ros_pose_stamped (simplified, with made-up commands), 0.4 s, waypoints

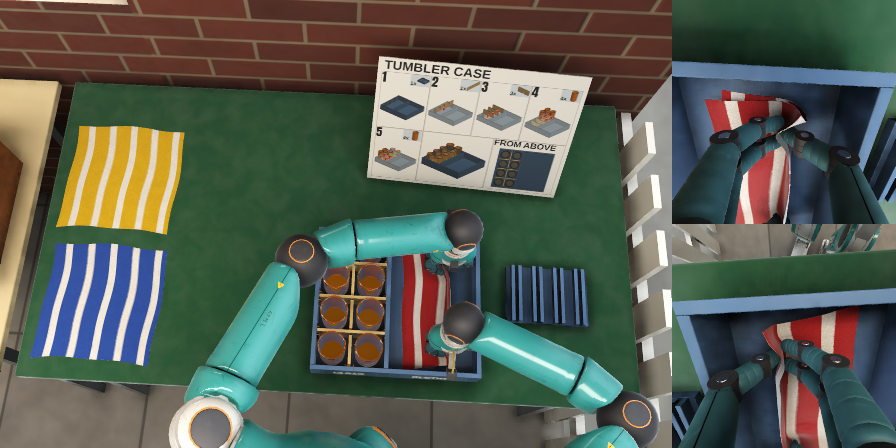R 410 -76 32, -1 0 -100, -35 94 0, 0, tips 0 -12 146, 12 5 147, -12 4 147. L 571 -14 32, 0 0 -100, 36 -93 0, 0, tips 0 6 142, 12 -8 145, -12 -8 145. Base. Camera 103 16 1461, 30 15 -94, 41 -91 -1
right_pose: {position: {x: 0.4095, y: -0.0758, z: 0.0324}, orientation: {x: 0.180, y: -0.984, z: 0.000, w: 0.006}}
right_gripper: {position: 0.0000}
right_thumb: {thumb_x: 0.0000, thumb_y: -0.0115, thumb_z: 0.1461}
right_index: {index_x: 0.0115, index_y: 0.0048, index_z: 0.1472}
right_middle: {middle_x: -0.0115, middle_y: 0.0039, middle_z: 0.1471}
left_pose: {position: {x: 0.5709, y: -0.0141, z: 0.0321}, orientation: {x: -0.983, y: -0.182, z: 0.002, w: 0.001}}
left_gripper: {position: 0.0000}
left_thumb: {thumb_x: 0.0000, thumb_y: 0.0056, thumb_z: 0.1420}
left_index: {index_x: 0.0115, index_y: -0.0075, index_z: 0.1446}
left_middle: {middle_x: -0.0115, middle_y: -0.0080, middle_z: 0.1449}
base: {forward: 0.0000, left: 0.0000, turn_left: 0.000}

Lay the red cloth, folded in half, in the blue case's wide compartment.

right_pose: {position: {x: 0.4094, y: -0.0757, z: 0.0344}, orientation: {x: 0.180, y: -0.984, z: 0.001, w: 0.006}}
right_gripper: {position: 0.0306}
right_thumb: {thumb_x: 0.0000, thumb_y: -0.0242, thumb_z: 0.1455}
right_index: {index_x: 0.0115, index_y: 0.0237, index_z: 0.1467}
right_middle: {middle_x: -0.0115, middle_y: 0.0238, middle_z: 0.1466}
left_pose: {position: {x: 0.5710, y: -0.0141, z: 0.0341}, orientation: {x: -0.983, y: -0.182, z: 0.002, w: 0.001}}
left_gripper: {position: 0.0300}
left_thumb: {thumb_x: 0.0000, thumb_y: 0.0243, thumb_z: 0.1460}
left_index: {index_x: 0.0115, index_y: -0.0231, index_z: 0.1465}
left_middle: {middle_x: -0.0115, middle_y: -0.0223, middle_z: 0.1470}
base: {forward: -0.0001, left: 0.0002, turn_left: 0.000}
